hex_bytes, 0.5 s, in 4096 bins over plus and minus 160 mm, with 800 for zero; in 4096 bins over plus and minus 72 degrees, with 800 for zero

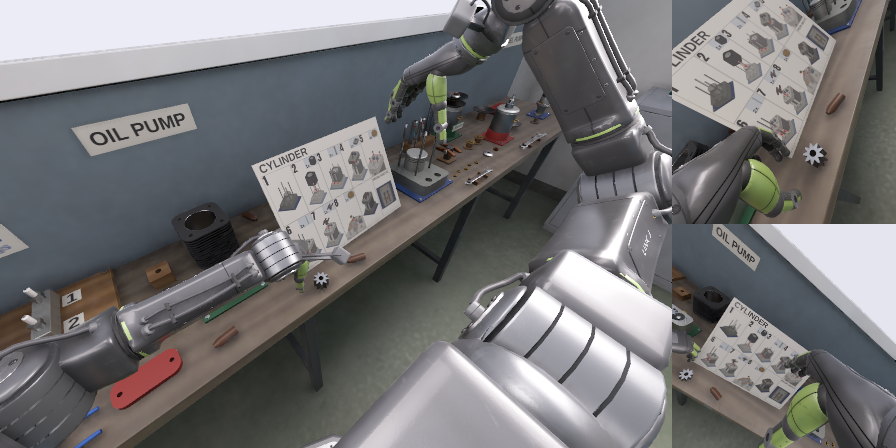R 145 201 478, 0 100 0, -63 0 77, 96, tips 15 -12 123, 21 106 124, 4 106 125, -13 107 122, -28 104 102. L -81 509 363, 1 100 -1, 4 -1 -100, 47, tips 15 -16 125, 24 -78 125, 7 -78 125, -10 -40 66, -22 -39 59. Base. Head -39 43. Camera 571, 0 69 73, 100 0 0

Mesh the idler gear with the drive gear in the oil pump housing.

8008008008008008000008008008008008008008008008008008008008008008008D67AB89C80280097281F800800800800800800800800800800800800800800800800800800800800
